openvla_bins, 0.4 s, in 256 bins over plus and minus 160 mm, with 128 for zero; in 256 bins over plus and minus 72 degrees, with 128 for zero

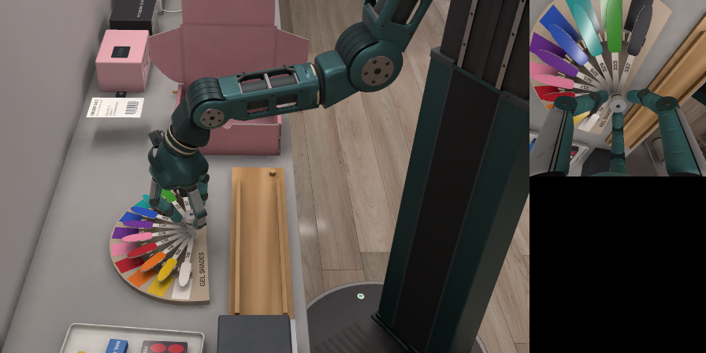R -134 68 1208, 11 76 64, 99 -10 -5, 33, tips 0 -25 152, 21 12 153, -22 13 153. Base. Camera 897, 3 -77 -64

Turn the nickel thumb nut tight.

128 128 128 127 128 127 15 128 134 126 121 124 126 135 124 126 128 128 128
